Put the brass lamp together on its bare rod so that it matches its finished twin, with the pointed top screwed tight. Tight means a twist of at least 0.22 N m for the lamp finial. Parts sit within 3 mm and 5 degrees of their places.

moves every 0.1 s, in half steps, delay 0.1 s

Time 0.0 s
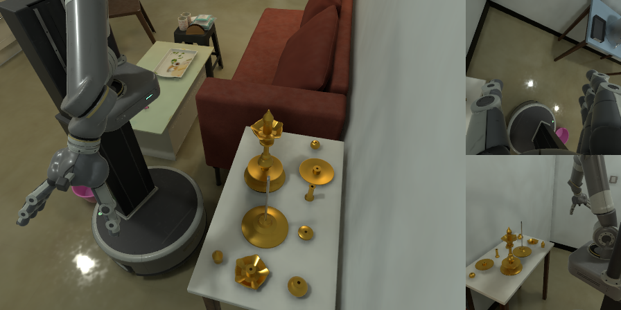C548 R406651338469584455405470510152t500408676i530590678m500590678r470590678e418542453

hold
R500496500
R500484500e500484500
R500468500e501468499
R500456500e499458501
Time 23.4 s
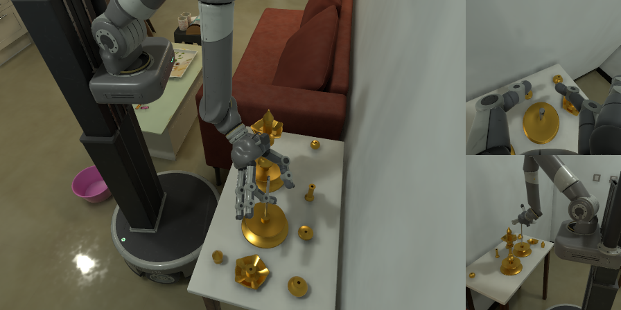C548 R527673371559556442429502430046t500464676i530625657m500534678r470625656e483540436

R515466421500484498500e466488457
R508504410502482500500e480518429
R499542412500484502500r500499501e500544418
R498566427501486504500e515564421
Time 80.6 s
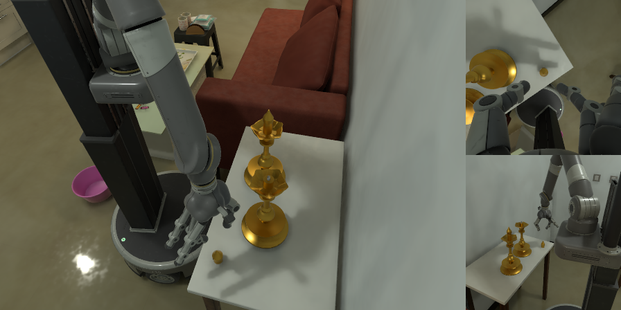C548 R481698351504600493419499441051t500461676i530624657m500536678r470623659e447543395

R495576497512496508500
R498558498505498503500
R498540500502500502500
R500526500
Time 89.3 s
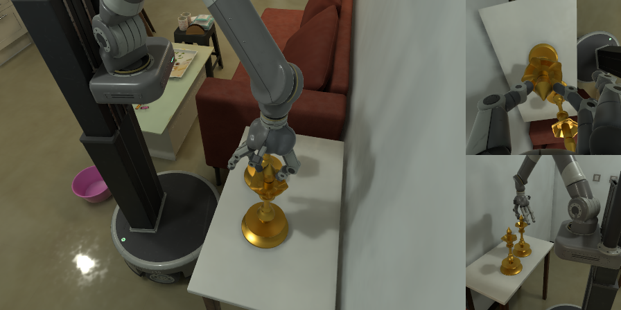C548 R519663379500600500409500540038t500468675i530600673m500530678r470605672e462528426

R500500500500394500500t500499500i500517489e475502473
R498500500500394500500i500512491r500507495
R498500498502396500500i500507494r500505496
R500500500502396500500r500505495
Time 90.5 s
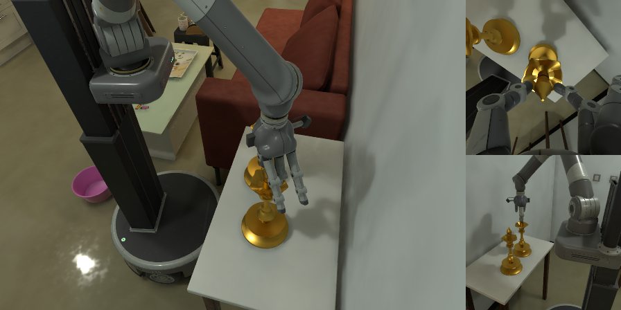C548 R519663379500600500555500416040t500467675i530625657m500530678r470625657e447532407

R500500500500396500500
R500500502500394500500e480514474
R500500502500396500500
R500500498500398500500
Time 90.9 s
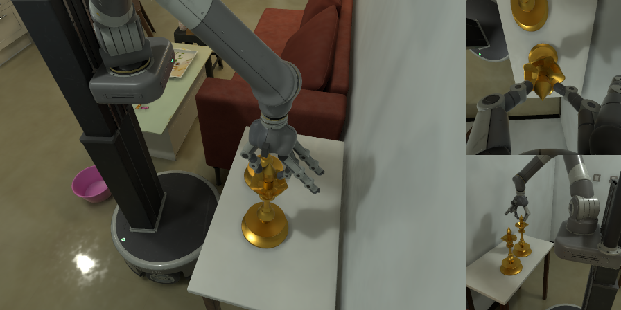C548 R520663379500600500599500483040t500467675i530625657m500530678r470625657e443535402

R500500500500398500500e482516475
R500500502500400500500
R500500500500402500500
R500500500500402500500
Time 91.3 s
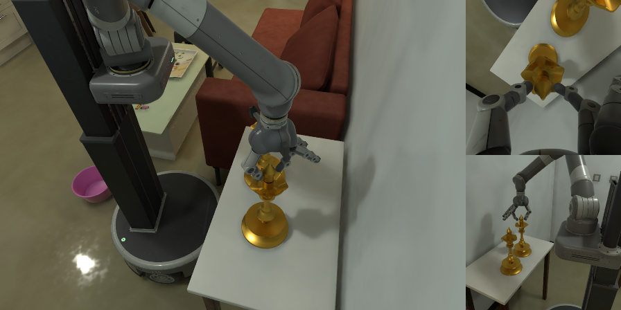C548 R519663379500600500586500551040t500467675i530625657m500530678r470625657e440538398

R500500500500400500500e486518476
R500500500500400502500
R500500500500400500500e484522477
R500500502500402500500e480526474
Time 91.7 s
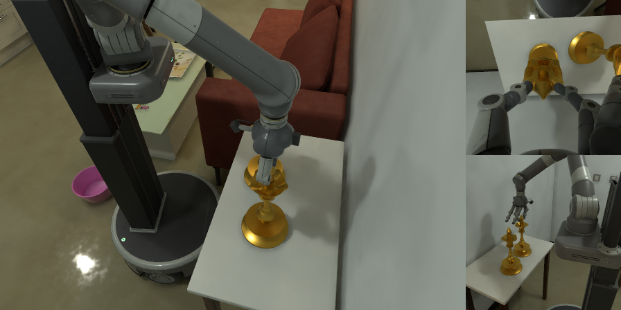C548 R520663379500600500516500599040t500467675i530625657m500530678r470625657e436542392

R498500500500404500500
R500502500500404500500t500507500m500493500e482528473
R500502502500402500500t500501500m500498500e469556452
R500500500500418500500e466564450
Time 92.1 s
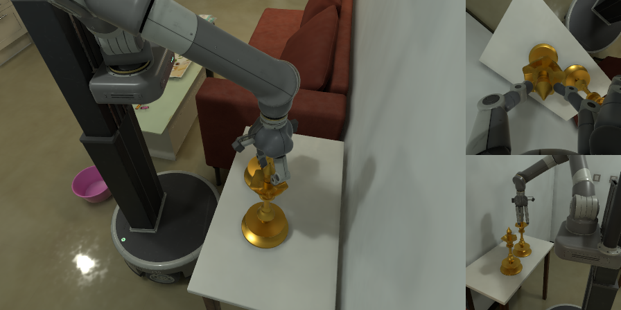C548 R519663379500600500451500587038t500468675i530625657m500529678r470625657e433547388

R500500498500458500500t500499500m500496500
R500500500500490500500
Rt500499500
Rt500506499i500499501m500492498r500498502
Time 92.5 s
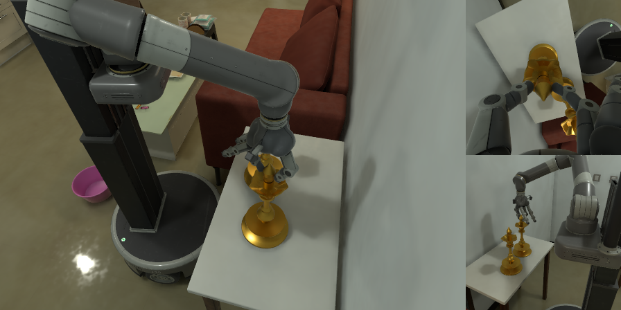C548 R519663379500600500422500562033t500469676i530625657m500526678r470625657e428555381

R502500500500502500500t500514496i500495504m500480492r500494505
R502500502500532500500t500521493i500492507m500470487r500493506e512476516
R502500502500574500500i500492506r500493506e533442544
R502500502498596500500t500519494i500492506m500469487r500492506e548424567
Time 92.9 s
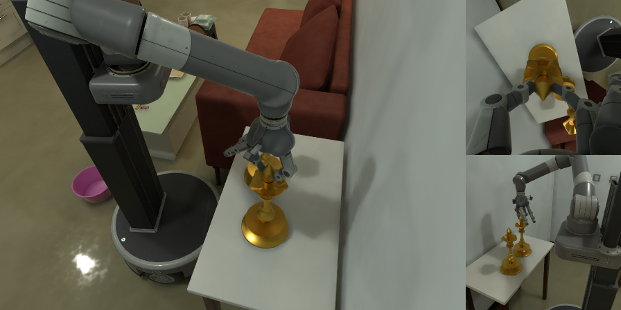C548 R519663379500600501435499576027t500473675i530619662m500524677r470619662e432549386

R502500502498602500500i500492506r500492506e555424578
R502498500500604500500i500492505r500492506e548444567
R502498498500602500500t500519493i500492505r500492505
R502498498500600500500i500492505
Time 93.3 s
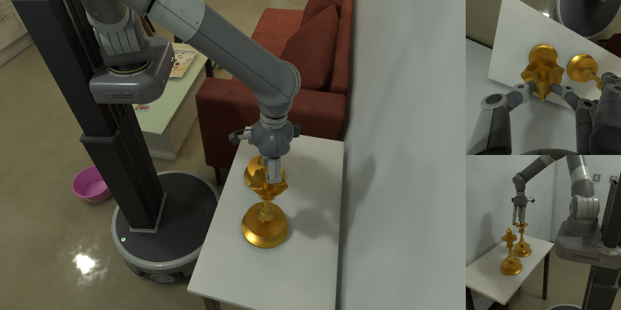C548 R519663380500600500499500600027t500473675i530611668m500523677r470612668e440538398

R502498498500600500500i500492505r500497502
R502500498500602500500i500493504r500496502
R502500498498604500500
R502500498498604500500e517488521
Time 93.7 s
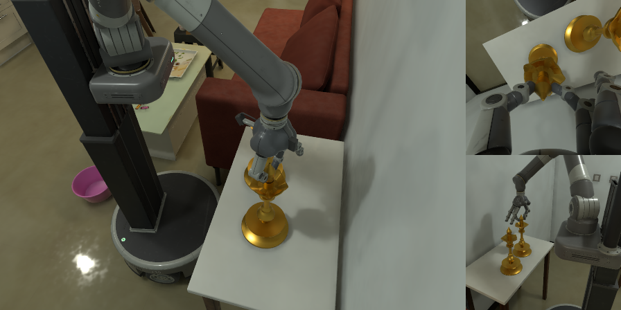C548 R519663380500600501571500571027t500473675i530601674m500524677r470606672e445534404

R502500498500604500500i500498501r500497502
R500500498500604500500r500496502
R500500498500606500500
R500500498500606500500i500499500r500499500
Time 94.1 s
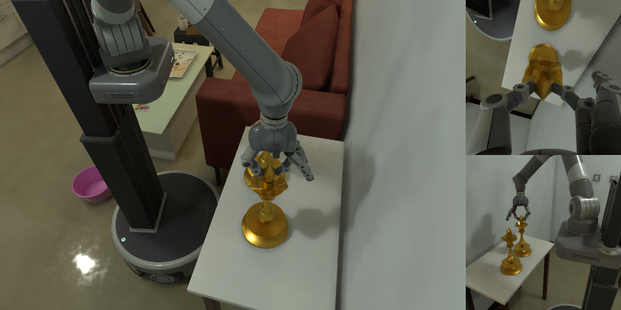C548 R519663379500600500599500487027t500473675i530598675m500523677r470599675e450531411

R500500498500604500500i500499500r500499500
R500500498500604500500e515494521
R500500498500606500500i500497501r500497501
R500500498500606502500
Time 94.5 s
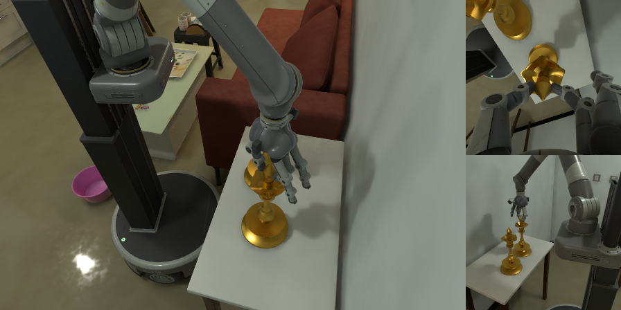C548 R519663379500600500565500424027t500473675i530597675m500523677r470598675e453530415

R500500500498604502500
R498500500498604500500
R498500500500606500500e515496521
R500500500500606500500
